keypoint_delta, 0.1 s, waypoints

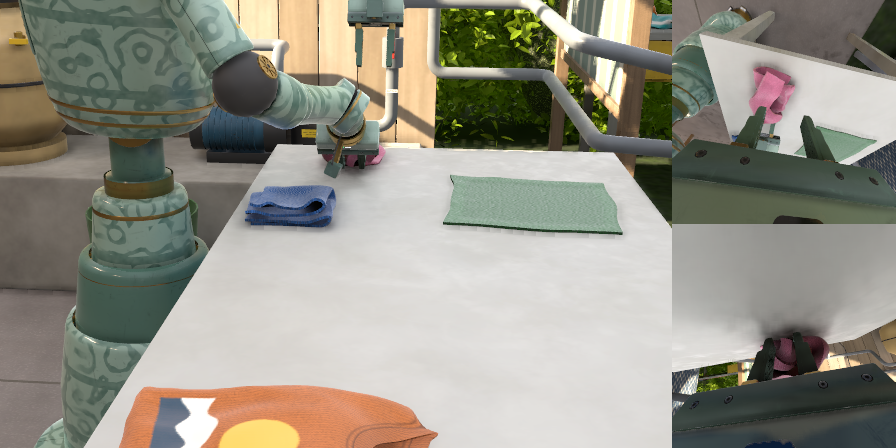R 31 451 1660, 9 67 74, -99 1 10, 27. L 78 287 1833, -4 94 -34, 99 0 -11, 49. Base. Camera 1269, 0 33 94, 100 0 0

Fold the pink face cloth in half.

R499496499496497502505498501 L500500500499500499499499499 B500500500
